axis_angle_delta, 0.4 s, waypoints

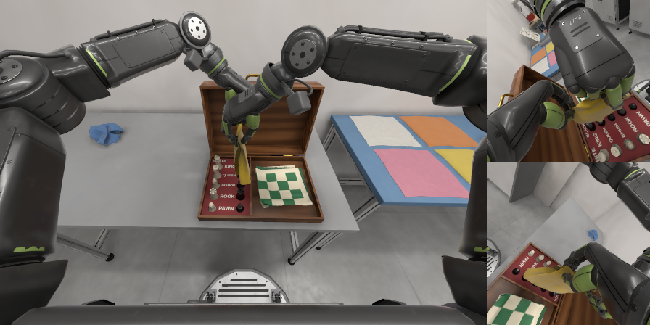R 419 4 255, 11 0 -99, 2 100 0, 0, tips 15 41 123, 24 57 125, 6 56 124, -10 43 56, -22 42 51. L 507 5 253, -9 1 -100, 1 100 0, 0, tips 17 -44 122, 24 -57 124, 6 -57 124, -10 -43 56, -22 -42 51. Base. Head 0 49. Camera 102 -2 531, 66 0 -75, 0 -100 0

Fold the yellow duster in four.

right position: 0.0 0.1 0.0; rotation: -0.99 0.08 0.07 0.1; gripper: 0.0; thumb: 0.3 2.0 -0.9; index: -0.2 -1.0 -0.4; middle: -0.1 -0.9 -0.4; ring: 0.0 0.0 0.0; little: 0.1 0.0 0.0
left position: 0.0 0.1 0.0; rotation: -0.99 -0.07 0.09 0.1; thumb: 0.2 -1.7 -0.8; index: -0.2 1.0 -0.4; middle: 0.0 0.8 -0.4; ring: -0.1 0.0 0.1; little: 0.0 0.0 0.0
base: 0.0 11.8 0.2
